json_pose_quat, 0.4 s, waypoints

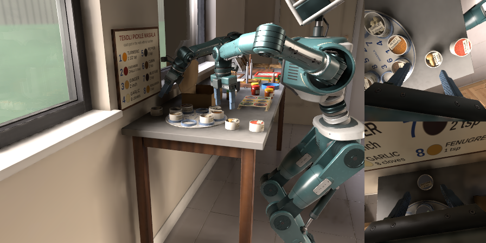R 688 -65 111, 52 -8 -85, -17 -98 -1, 76. L 407 120 103, -7 -6 -100, -64 77 0, 76. Base. Camera 449 1401 431, 10 -95 -30, -99 -10 -3
{"right": {"position": [0.688, -0.065, 0.111], "rotation": [0.018, 0.959, -0.086, 0.270], "gripper": 0.076}, "left": {"position": [0.407, 0.120, 0.103], "rotation": [0.041, 0.341, -0.939, 0.015], "gripper": 0.076}, "base": [0.000, 0.000, 0.000]}

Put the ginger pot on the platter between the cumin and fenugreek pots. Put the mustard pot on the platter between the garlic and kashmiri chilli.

{"right": {"position": [0.733, -0.065, 0.090], "rotation": [0.040, 0.919, -0.116, 0.375]}, "left": {"position": [0.377, 0.132, 0.082], "rotation": [0.003, 0.265, -0.964, 0.002]}}
